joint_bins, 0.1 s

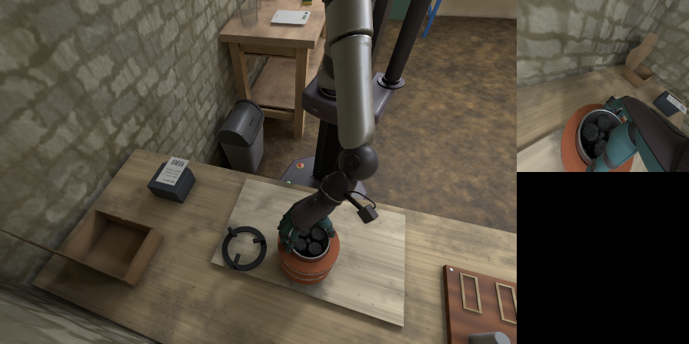R joints -13 35 18 95 115 -44 -58, 609 178 982, 17 20 -97, 71 -70 -2, 96, tips 9 -12 122, 23 104 125, 3 104 125, -14 100 123, -28 110 98. Torso joints 698. Camera 832 246 1600, -44 -39 -81, -55 83 -10

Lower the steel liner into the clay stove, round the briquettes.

128 127 129 128 129 127 127 255 130 123 125 128 132 125 128 131 126 128 133 126 128 130 126 128
